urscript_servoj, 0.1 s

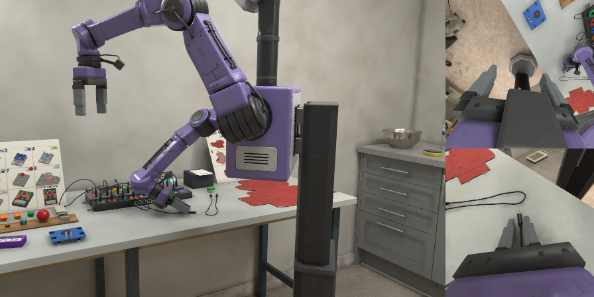R joints 80 18 46 58 -9 -127 58, 394 -252 21, -81 -25 -53, -30 95 0, 19. L joints 156 0 15 79 22 -93 43, 536 150 429, 0 0 -100, 0 -100 0, 94. Torso joints 831. Base. Camera -127 1146 503, 26 -95 -16, -97 -26 1
servoj([1.4011, 0.3182, 0.7962, 1.0074, -0.1580, -2.2211, 1.0085]) # right
rq_move(204) # right
servoj([2.7196, -0.0057, 0.2690, 1.3751, 0.3782, -1.6229, 0.7562]) # left
rq_move(0) # left
set_torso([0.831])
set_base([0.000, 0.000, 0.0000])

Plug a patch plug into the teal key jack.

servoj([1.3970, 0.3187, 0.7953, 1.0067, -0.1628, -2.2157, 1.0038]) # right
set_base([0.000, 0.000, -0.0002])
